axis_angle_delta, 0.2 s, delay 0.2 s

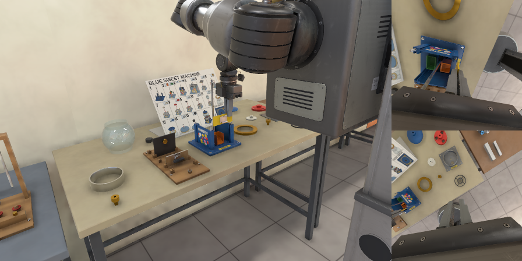R 424 -401 383, 19 -8 -98, -34 -94 1, 14. L 516 -29 152, -1 2 -100, -100 0 1, 3. Base. Camera -278 620 497, 79 -48 -37, -54 -84 -7

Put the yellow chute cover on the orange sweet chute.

right position: 0.0 0.0 0.0
left position: 0.5 0.3 -1.4; rotation: 0.99 -0.10 0.05 0.6; gripper: 0.0
base: 0.0 0.0 0.0
